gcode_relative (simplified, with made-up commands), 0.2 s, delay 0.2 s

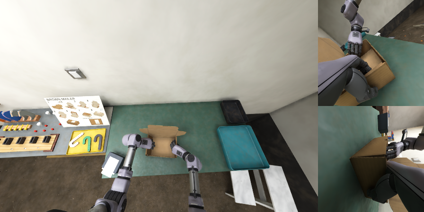R 373 -111 29, 72 4 -70, -5 100 1, 5, tips 12 40 123, 22 60 125, 5 61 125, -12 61 122, -31 61 109. L 320 110 30, 0 -5 -100, -6 100 -5, 29, tips 15 -28 123, 23 -71 125, 5 -72 124, -13 -74 121, -33 -69 110. Base. Head 8 62. Camera 224 9 952, 47 7 -88, 14 -99 0

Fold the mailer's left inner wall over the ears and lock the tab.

T1 G91 G1 X0.0 Y0.0 Z0.0 A0.0 B0.0 C0.0 S0.0
T2 G91 G1 X0.0 Y0.0 Z0.0 A0.0 B0.0 C0.0 S8.6
T2 M100 (thumb) 0.0 -3.0 -1.2
T2 M100 (index) 0.8 2.5 -0.2
T2 M100 (middle) 0.0 1.5 0.4
T2 M100 (ring) 0.0 1.2 0.0
